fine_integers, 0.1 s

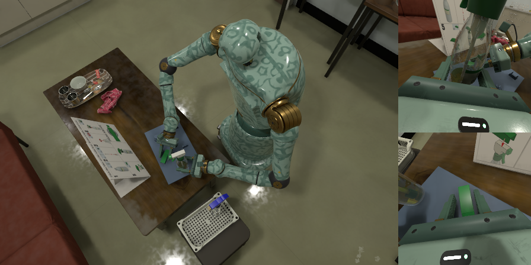R 615 -31 534, 55 54 -64, 71 -71 1, 42. L 560 76 609, 77 -61 -19, -63 -78 0, 56. Base. Camera 632 549 1866, -17 -42 -89, -89 45 -4
61517,-3100,53359,-23931,-9932,-11224,4228,56018,7554,60933,20178,-7146,16751,5596,0,0,0

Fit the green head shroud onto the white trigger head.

61474,-3128,52622,-23965,-9881,-11251,4228,56015,7555,60996,20165,-7149,16762,4649,0,2,0
